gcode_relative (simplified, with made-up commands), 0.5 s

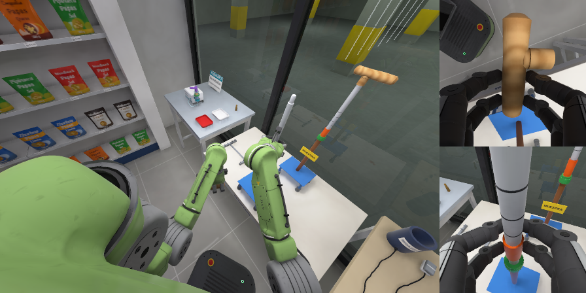R 596 0 1199, 85 -13 -51, -15 -99 1, 1, tips 19 -10 143, 18 7 142, -18 18 146, -18 -17 146. L 410 192 981, 0 0 -100, 80 59 0, 26, tips 19 22 146, 18 -20 146, -18 -20 146, -18 20 146. Base. Camera 103 34 1672, 60 28 -75, 42 -91 0

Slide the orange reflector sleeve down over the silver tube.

T1 G91 G1 X-0.1 Y0.1 Z-15.6 A0.0 B0.0 C0.0 S0.2
T2 G91 G1 X0.0 Y0.0 Z0.0 A0.0 B0.0 C0.0 S10.4
